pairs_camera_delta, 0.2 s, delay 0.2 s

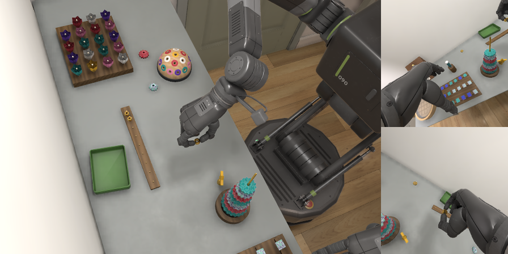R 14 39 855, -7 59 80, -91 28 -29, 4, tips 17 33 106, 18 60 108, 7 43 69, -10 41 61, -22 40 56. L 299 235 687, -13 40 91, 92 -30 26, 96, tips 15 12 123, 21 -106 124, 4 -106 125, -13 -107 122, -28 -104 102. Camera 978, 9 -47 -88

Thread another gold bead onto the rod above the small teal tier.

R: position x=+75 y=+24 z=-73 rotation rx=+0.0 ry=+0.0 rz=-0.1 grip=-2 thumb thumb_x=+0 thumb_y=+1 thumb_z=-1 index index_x=+0 index_y=-3 index_z=-1 middle middle_x=+0 middle_y=+0 middle_z=+0 ring ring_x=+0 ring_y=+0 ring_z=+0 little little_x=+0 little_y=+0 little_z=+0 | L: position x=+0 y=+0 z=+0
